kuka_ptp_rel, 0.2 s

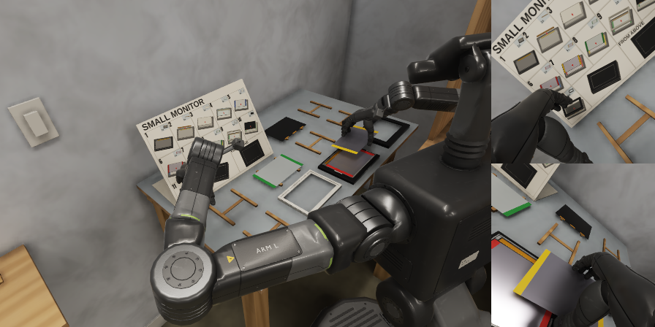R joints 84 60 -74 123 62 -70 45, 473 -189 56, 2 1 -100, 94 35 2, 87, tips 15 -3 124, 21 98 126, 4 101 125, -12 94 122, -28 95 107. L joints 8 96 6 119 -106 65 -135, 438 419 103, 0 0 -100, -99 -17 0, 96, tips 15 12 123, 21 -106 124, 4 -106 125, -13 -107 122, -28 -104 102. Torso joints 223. Base. Camera -223 548 706, 73 -30 -62, -43 -90 -7

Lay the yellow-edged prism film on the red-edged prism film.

R: PTP_REL {A1 0.00, A2 -0.10, A3 -0.01, A4 0.26, A5 -0.13, A6 -0.18, A7 0.32}
R: GRIP(72.4)
